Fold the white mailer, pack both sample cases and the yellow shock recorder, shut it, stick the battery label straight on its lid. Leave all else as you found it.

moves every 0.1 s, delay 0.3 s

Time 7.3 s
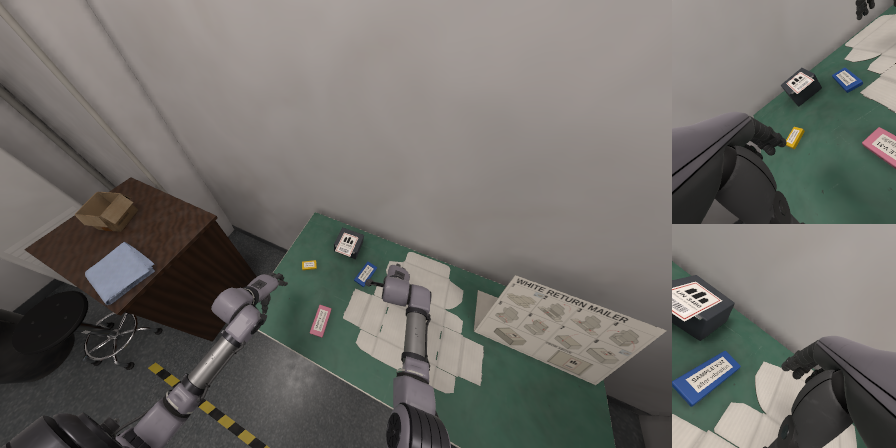C554 R553710333500600500543500590096t515488623i526605624m505606625r484606622l460602603e538640231 L445701317500600500457500410096t515512623i526395624m505394625r484394622l460398603e404647220

hold
L500500502501499500500
L499499509503497500500
L499497522507494499500
L498494535513491498500
L500491545518489496500
L504487552521489495500
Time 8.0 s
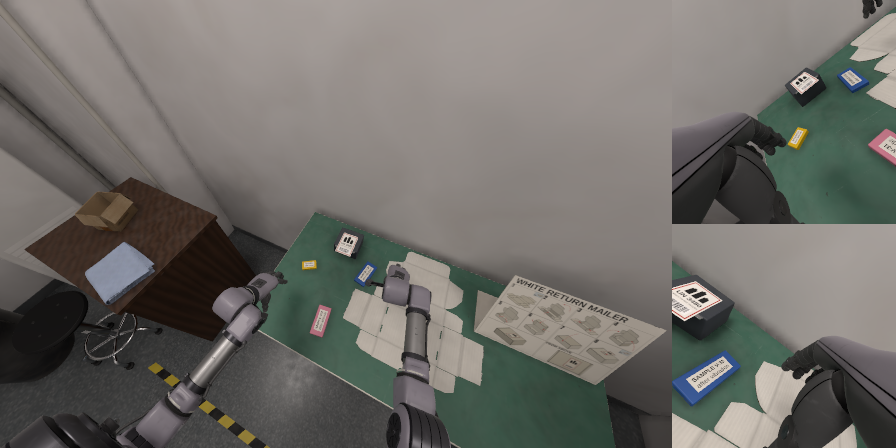C554 R553710332500600500543500590096t515488623i526605624m505606625r484606622l460602603e538640231 L445701320500600503459503409096t515512623i526395624m505394625r484394622l460398603e404648221

L511482555523492493500
L521478552524497492500
L532477545524502491500
L545479537521508490500
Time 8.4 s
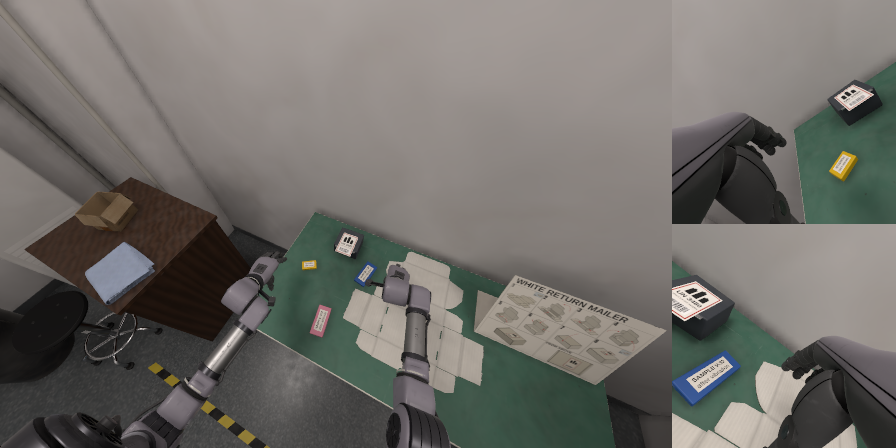C554 R553710332500600500544500590096t515488623i526605624m505606625r484606622l460602603e538640231 L446696341504596529474529408096t515512623i526395624m505394625r484394622l460398603e410650227

L555484527516514490500e526503526
L558490516511518490500e524501525
L557496505506519492500e521500522
L552500498502518493500
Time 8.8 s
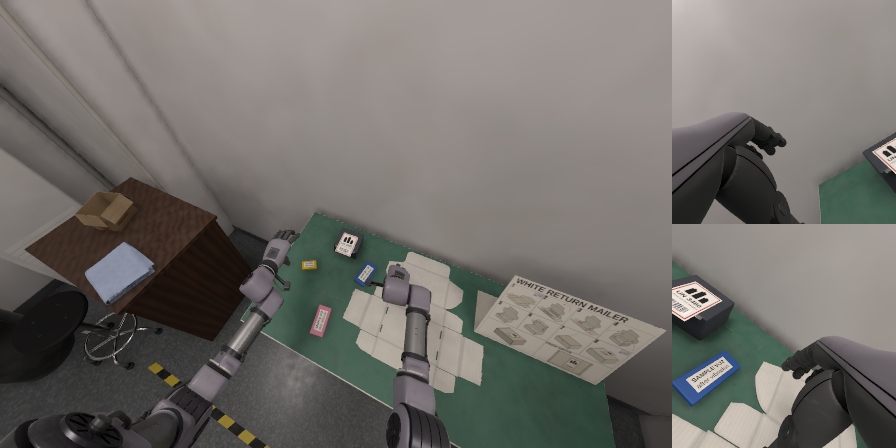C554 R553710332500600500544500590096t515488623i526605624m505606625r484606622l460602603e538640231 L462687359519581556476559423096t515512623i526395624m505394625r484394622l460398603e420653237

L542504495499516495500
L530504494498513496500
L517503496499508498500
hold
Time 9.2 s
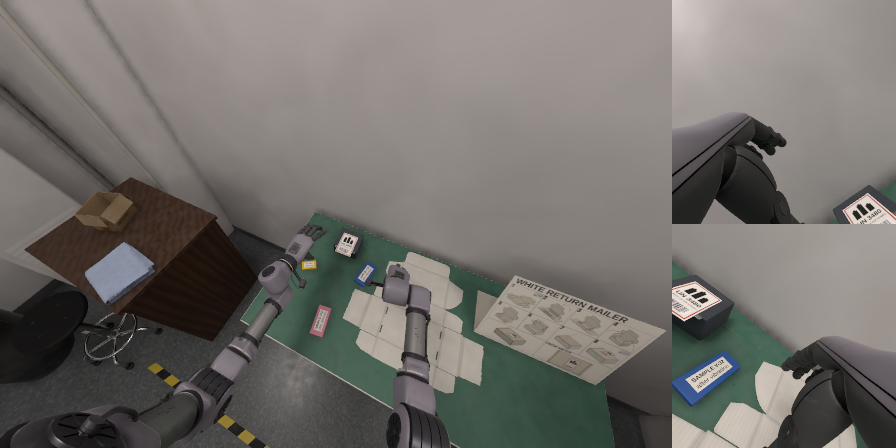C554 R553710333500600500544500590096t515488623i526605624m505606625r484606622l460602603e538640231 L485686361541573554464568436096t515512623i526395624m505394625r484394622l460398603e430654246

L501500499
hold
hold
R516500504502505495500t500502501i500498501m500498500r500498500l500499501 L502498502500502500500t500498501i500502501m500502500r500502500l500501501
R533501508505509489500t500505501i499495501m500494500r500495500l501496502 L503496503500503500500t500495501i499505501m500506500r501506500l501504502
